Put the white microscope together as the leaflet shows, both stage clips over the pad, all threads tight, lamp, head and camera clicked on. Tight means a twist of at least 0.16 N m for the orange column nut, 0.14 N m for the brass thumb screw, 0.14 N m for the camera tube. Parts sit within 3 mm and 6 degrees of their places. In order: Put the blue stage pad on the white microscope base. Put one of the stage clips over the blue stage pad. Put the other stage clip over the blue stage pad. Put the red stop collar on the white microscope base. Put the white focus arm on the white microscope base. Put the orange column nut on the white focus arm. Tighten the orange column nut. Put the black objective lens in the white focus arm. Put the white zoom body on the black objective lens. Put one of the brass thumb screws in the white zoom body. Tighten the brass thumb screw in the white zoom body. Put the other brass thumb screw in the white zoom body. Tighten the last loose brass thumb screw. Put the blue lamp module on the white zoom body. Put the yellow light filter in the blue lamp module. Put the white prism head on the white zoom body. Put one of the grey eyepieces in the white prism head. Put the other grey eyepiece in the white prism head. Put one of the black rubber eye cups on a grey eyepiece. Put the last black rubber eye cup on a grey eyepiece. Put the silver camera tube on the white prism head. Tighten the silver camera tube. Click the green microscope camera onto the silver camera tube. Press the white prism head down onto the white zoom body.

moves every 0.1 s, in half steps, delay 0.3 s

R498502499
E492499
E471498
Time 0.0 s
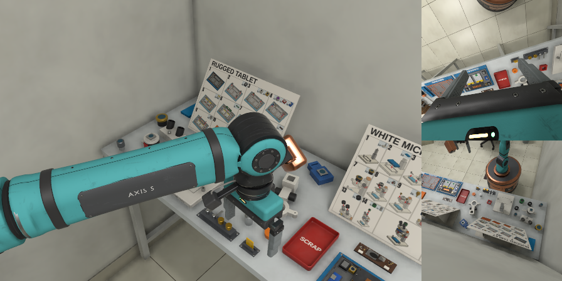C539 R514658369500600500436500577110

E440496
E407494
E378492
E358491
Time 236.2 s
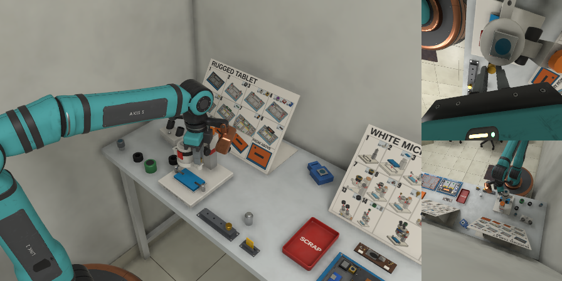C539 R483699472500600501533499595019

R500500496498538501500
R500500496498528501500
hold
hold
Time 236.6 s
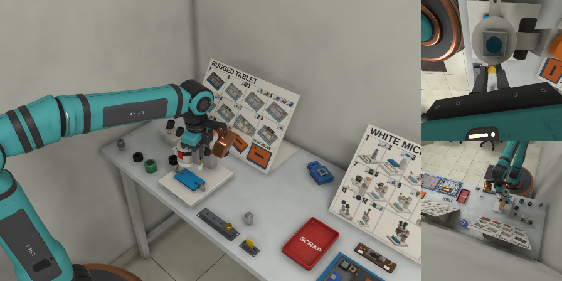C539 R483699472500600501553499585019

hold
hold
R499500496500512500500
R501500494500526500500
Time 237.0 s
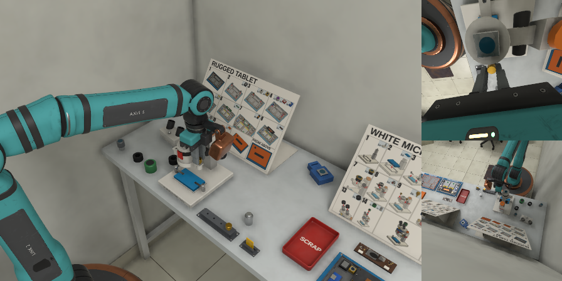C539 R483699472500600501561500580019

R501500494500536500500
R500500494498538501500
R500500494499540501500
R501500496499538501500
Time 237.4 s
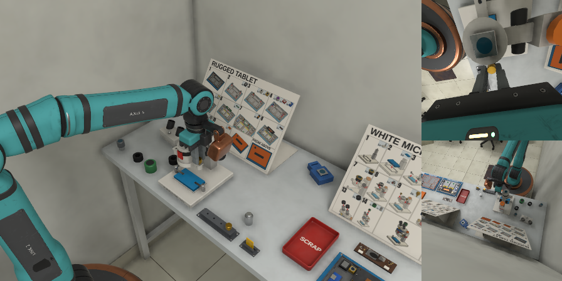C539 R483699472500600501567499574019

R501500496499528502500
hold
hold
hold
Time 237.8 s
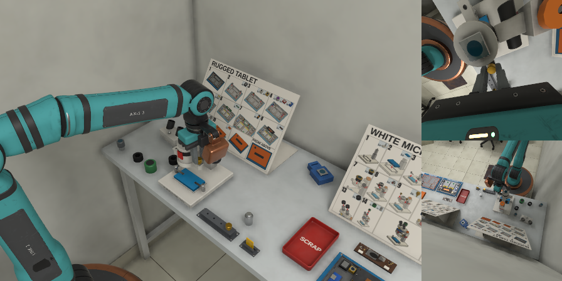C539 R483699472499600501583500556019

R500500496498500499500
hold
hold
hold
R499500497500512500500
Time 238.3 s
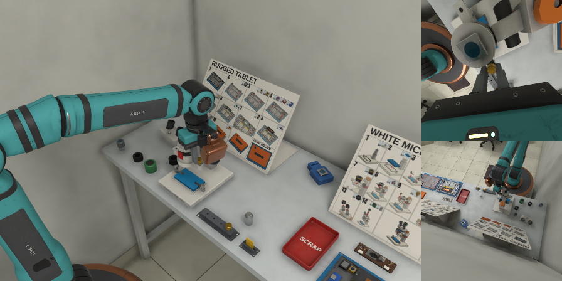C539 R483699472499600501584500554019

R499500497500526500500
R500500496500536500500
R500500496500538500500
R500500496500540500500
